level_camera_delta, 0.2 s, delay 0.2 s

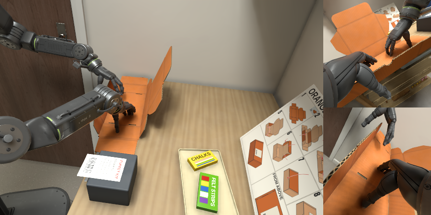R -109 581 665, 15 99 -1, 19 -2 98, 81, tips 14 -12 103, 18 88 104, 3 92 104, -11 90 102, -24 88 85. L -181 550 804, 14 92 -37, -97 21 16, 81, tips 12 10 103, 18 -88 105, 3 -90 106, -10 -90 102, -24 -88 86. Base. Camera 1442, 4 60 80, 100 -7 0

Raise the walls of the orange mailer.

R499514496496500502494t499510503i498490502m505483503r500500500l500500500 L502463501500500500500t500500500i500499499m500500500r500500500l500500500
